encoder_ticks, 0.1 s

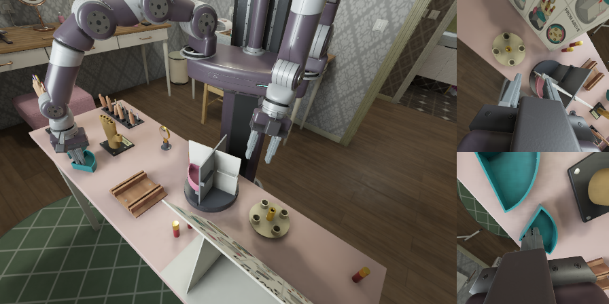R joints 41 72 17 60 0 31 95, 424 -502 24, 0 0 -100, -70 71 0, 3. L joints -13 19 28 125 -8 -11 33, 393 104 208, 32 -10 -94, 17 -97 16, 46. Torso joints 785. Base. Camera 871 96 618, -74 -12 -66, -24 97 9
2511,2870,2241,2733,2045,2396,3126,3,1900,2267,2362,3465,1952,1921,2422,46,785,0,0,2048

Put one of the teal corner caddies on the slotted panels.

2510,2825,2255,2771,2045,2389,3127,6,1900,2267,2362,3465,1954,1921,2421,46,785,0,0,2048
